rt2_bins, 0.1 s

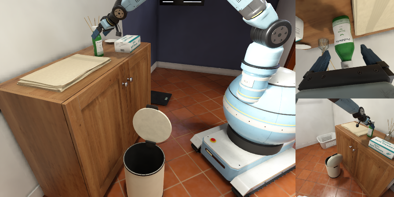R 916 -554 959, 46 -61 -65, 79 61 0, 94. Camera 1135 608 1185, -36 -78 -51, -91 43 -1

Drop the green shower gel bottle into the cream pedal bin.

0 132 123 122 128 128 128 0
